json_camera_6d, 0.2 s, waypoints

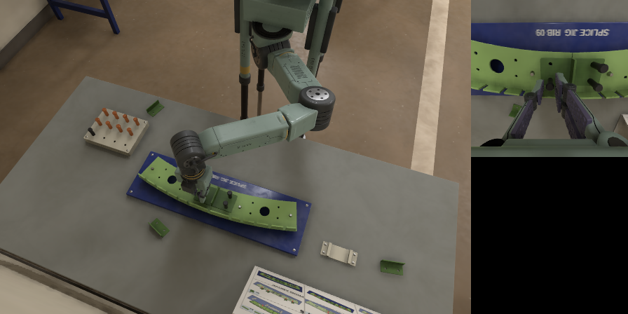R -107 104 964, 1 49 87, 93 31 -18, 20. Base. Camera 1823, -3 -50 -87
{"arm": {"position": [-0.107, 0.104, 0.964], "rotation": [0.355, -0.817, 0.454, 0.935, 0.307, -0.179], "gripper": 0.020}, "base": [0.000, 0.000, 0.000]}

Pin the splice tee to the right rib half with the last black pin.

{"arm": {"position": [-0.107, 0.103, 0.963], "rotation": [0.355, -0.817, 0.455, 0.935, 0.307, -0.179], "gripper": 0.024}, "base": [0.000, 0.000, 0.000]}
